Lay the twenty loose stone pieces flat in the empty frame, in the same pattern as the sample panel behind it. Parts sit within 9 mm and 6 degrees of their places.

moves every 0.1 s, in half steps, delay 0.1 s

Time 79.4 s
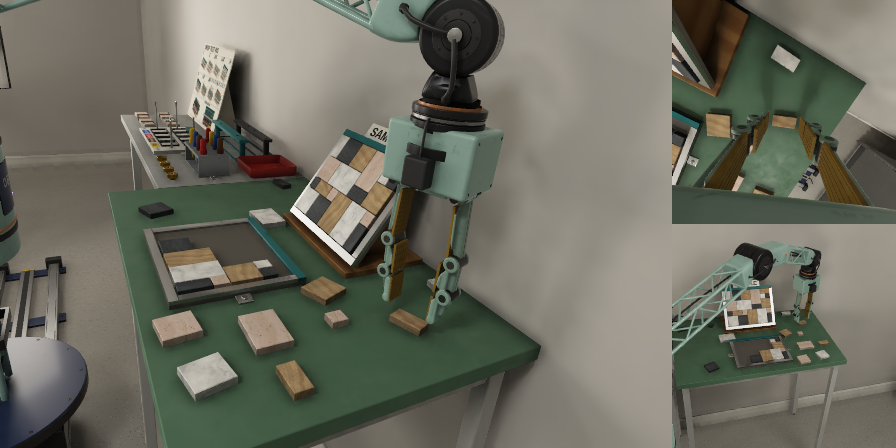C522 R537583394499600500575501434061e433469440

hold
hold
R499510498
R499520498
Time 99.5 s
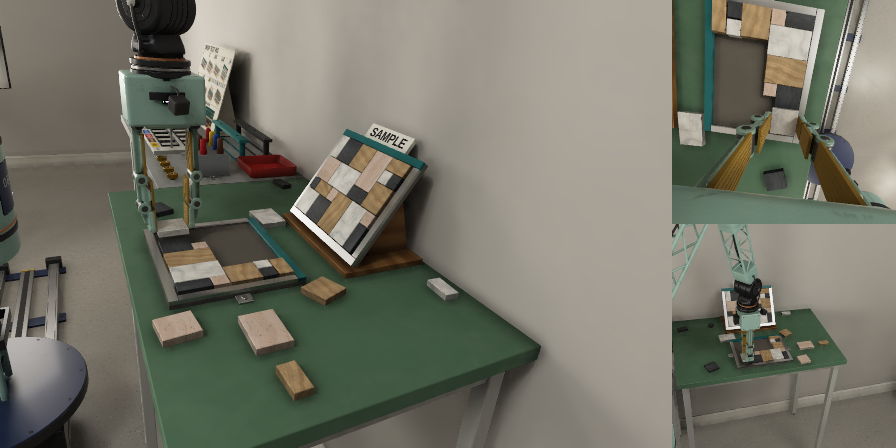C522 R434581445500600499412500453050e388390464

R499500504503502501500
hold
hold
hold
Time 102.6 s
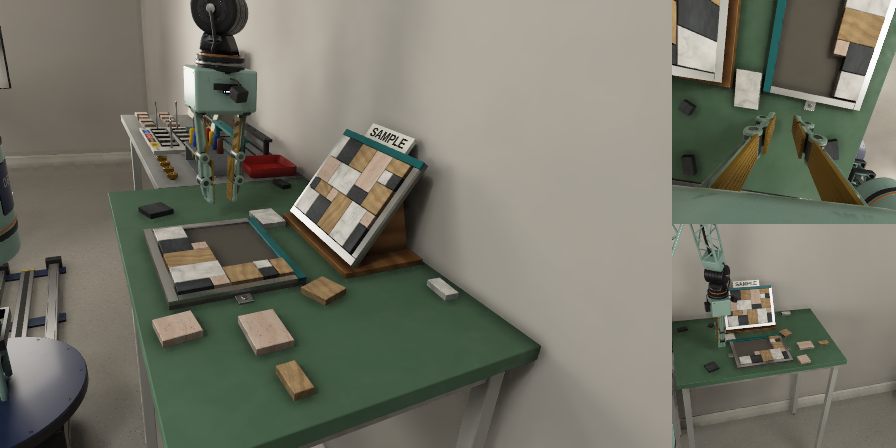C522 R451581486499600498415498447035e397392493

R548500606504494499500
R547500604504494499500
R547500604504494499500
R545502605
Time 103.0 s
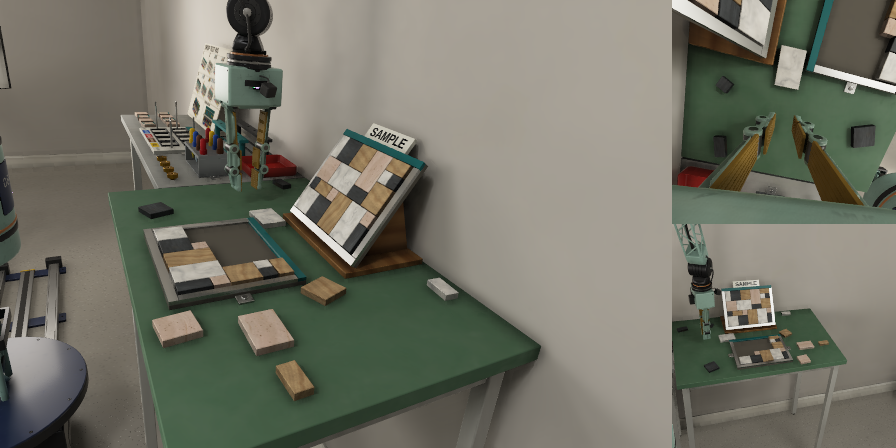C522 R461580507499600498417498444035e401395507

R548506606506496498500
R547510603505494496500
R544514595503494497500
R538514584504494499500
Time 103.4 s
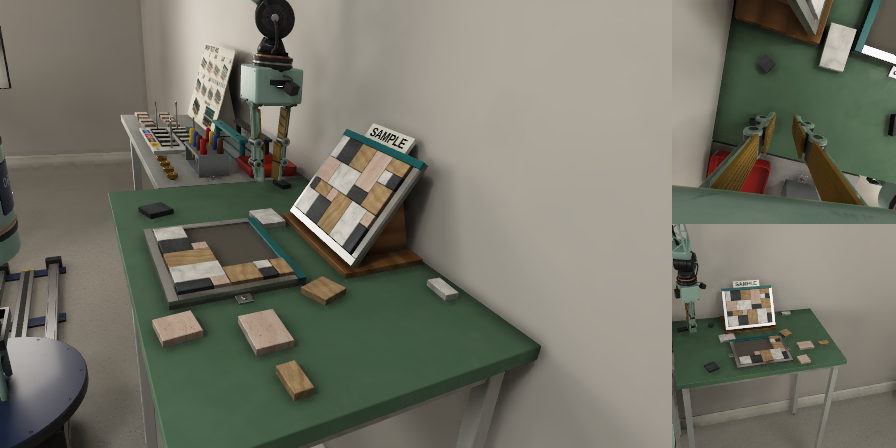C522 R470582529499600498419498441035e405400521

R530510564
R519506546504496499500
R513500527503496497500
R507500515
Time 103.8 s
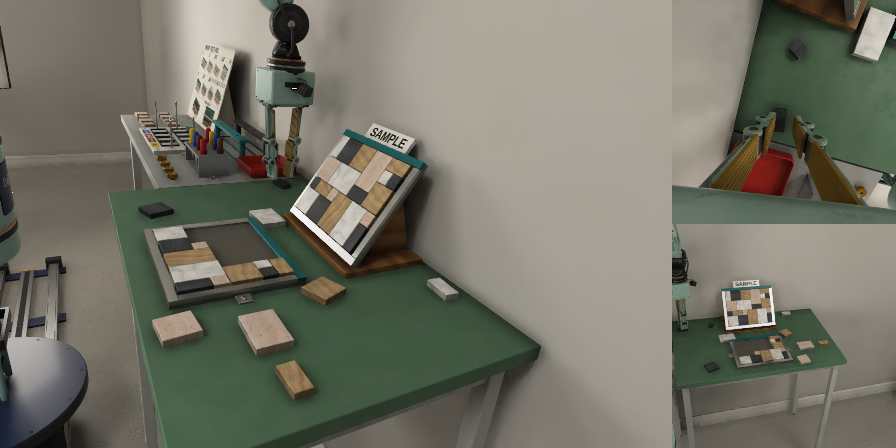C522 R474583539499600498421498438035e407403527

hold
hold
hold
hold
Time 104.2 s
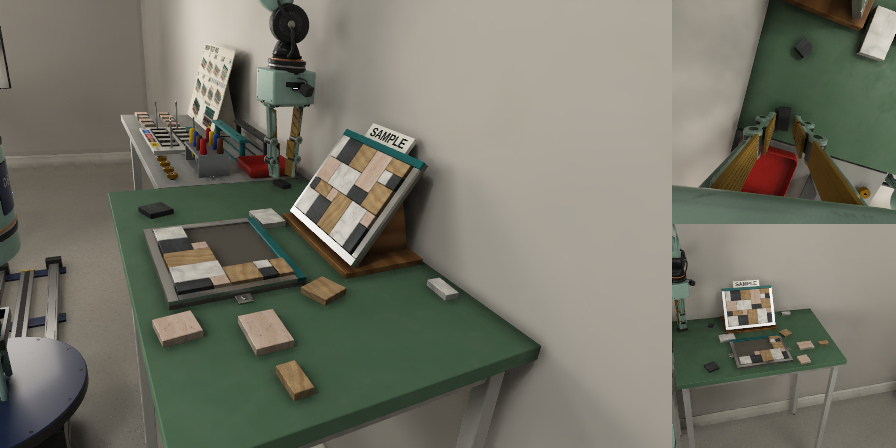C522 R475583540500600499421500438035e407403527

R500510500
R500520500
R501526502
R500522500
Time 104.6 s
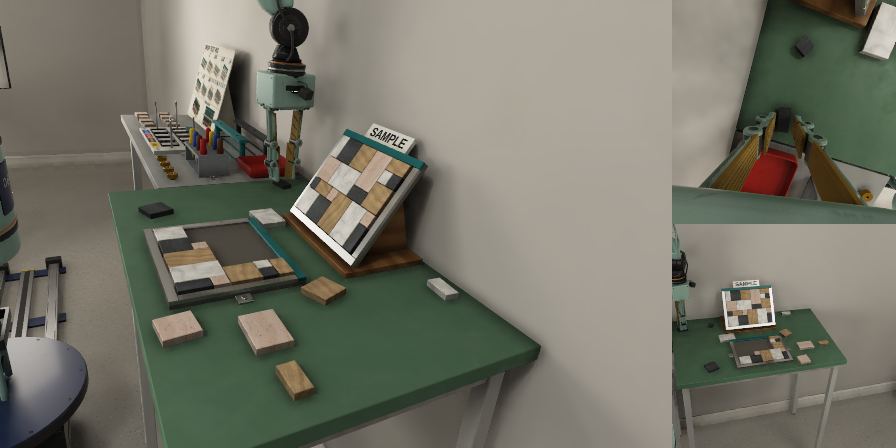C522 R475587540500600500421499438035e409405527

R500512500
R500504500
hold
R500500500500500500486
hold
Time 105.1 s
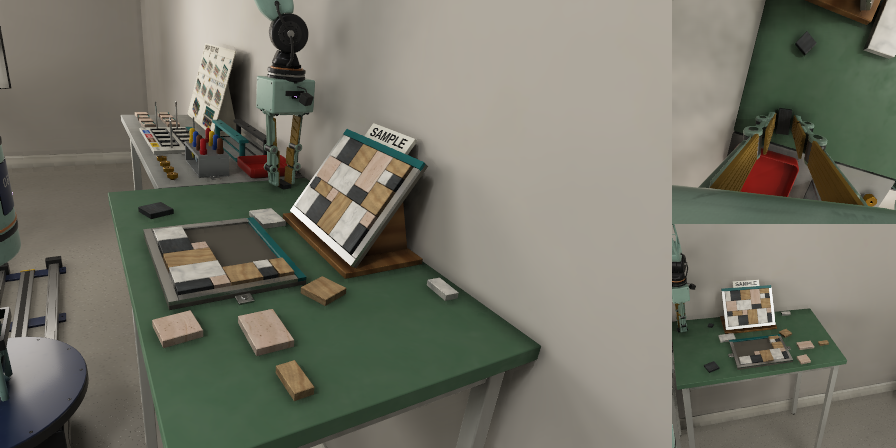C522 R475588540500600500421500438035e410406527

hold
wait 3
R500500500500500500495
hold
hold
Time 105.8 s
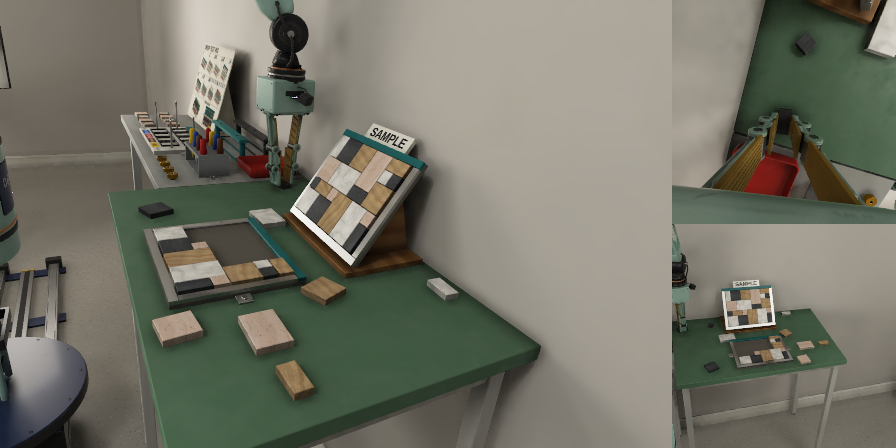C522 R475588540500600500421500438024e410406527

R500484500
R499470498
R498460480500502500500
R497468459
R493476429503504501500
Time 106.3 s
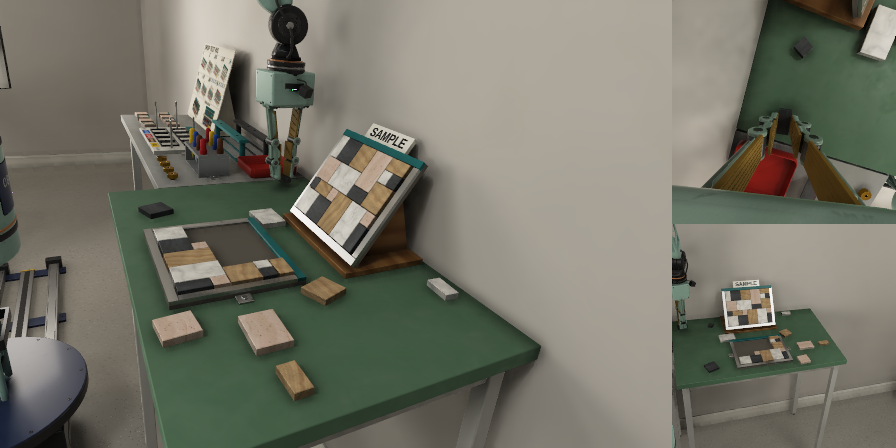C522 R475583538500600499421500439024e406402524

R490482404500504500500
R489490390500506500500
R488496386
R489500384498504501500
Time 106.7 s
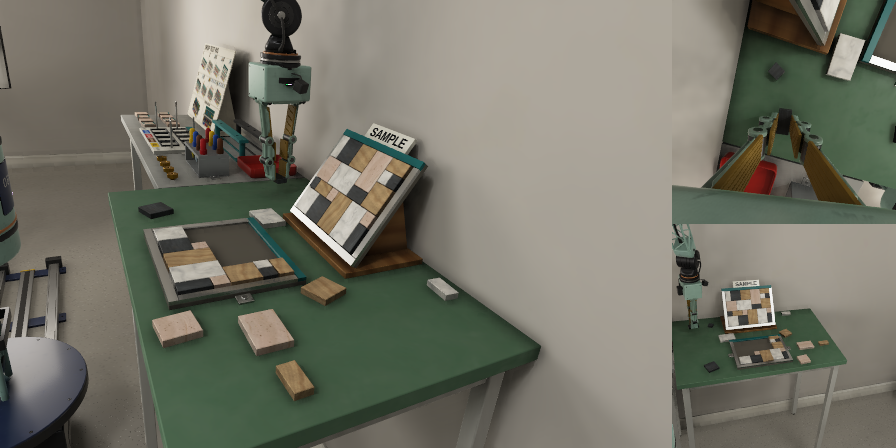C522 R473579518501600501419501441024e404398510

R489500384496504501500
R487500384496506501500
R486500382496506501500
R486500382
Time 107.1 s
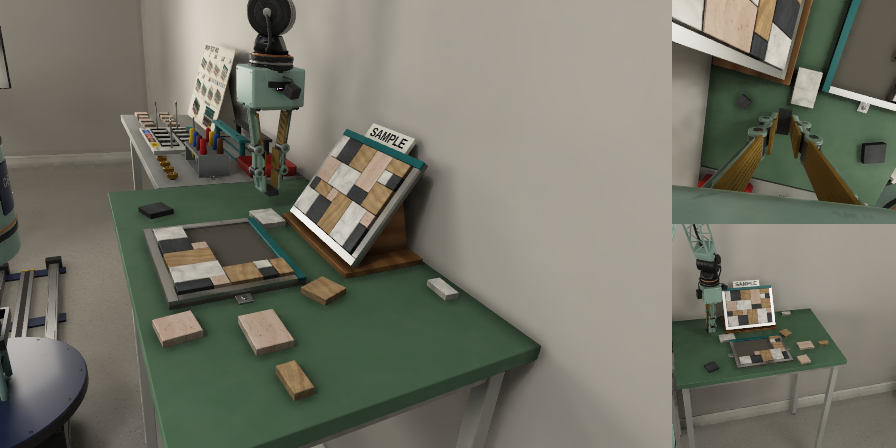C522 R470579494500600502417501444024e403397495

R487500384496504501500
R489500384496504501500
R489502384496506501500
R489502384
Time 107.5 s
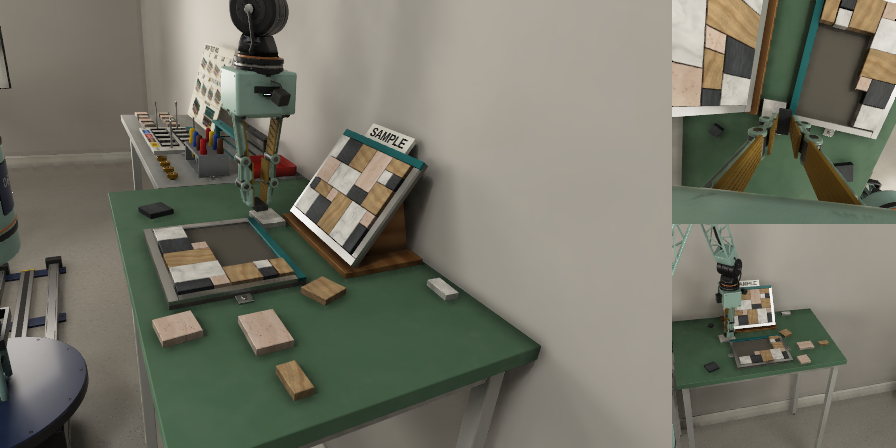C522 R468579470500600502416501446024e402398479

R489502384496504499500
R489502384496504499500
R488506386496506501500
R489508396
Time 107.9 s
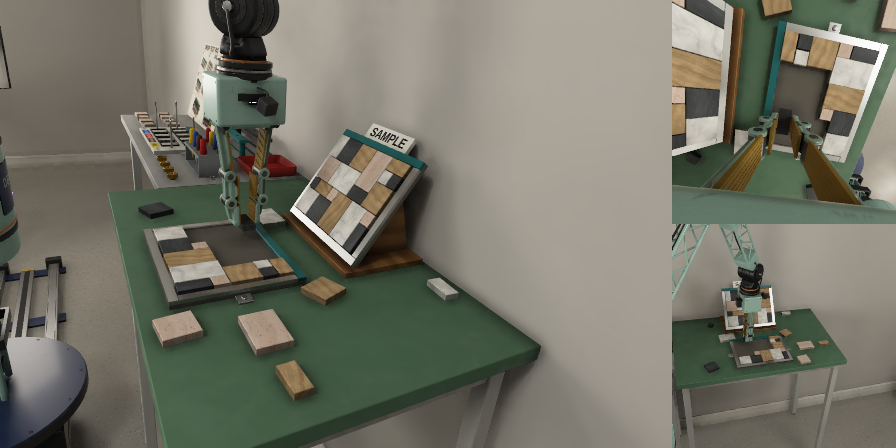C522 R465580446500600502414501449024e400400464

R491510408496504499500
R493506429496504499500
R496504449496506499500
R499500471
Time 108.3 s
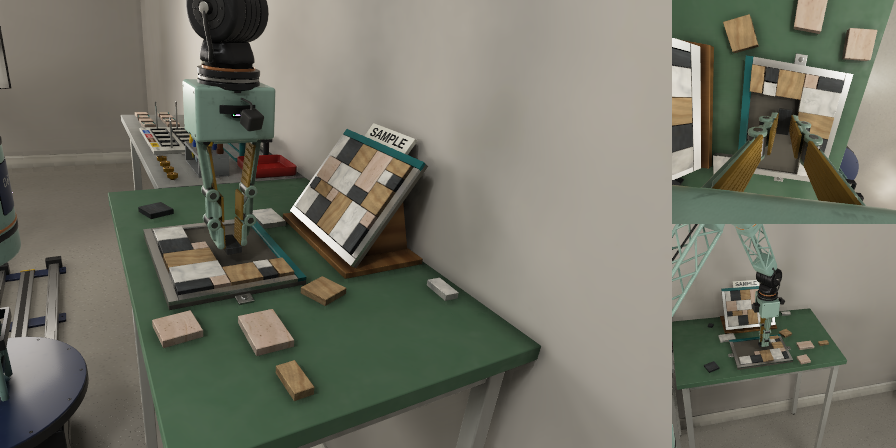C522 R464581428500600501412501452024e398403455

R499500485
R501500496
hold
hold
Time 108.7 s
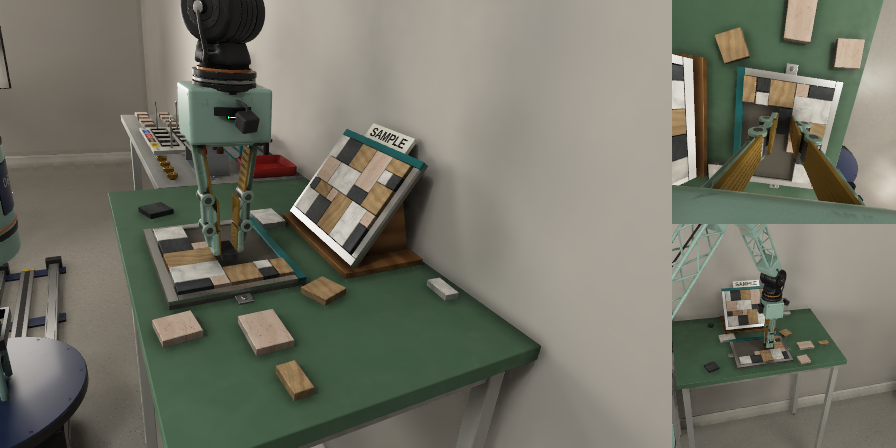C522 R463581425500600500412500453024e398403454

R500508500
R500516500
R499518498
R499514496
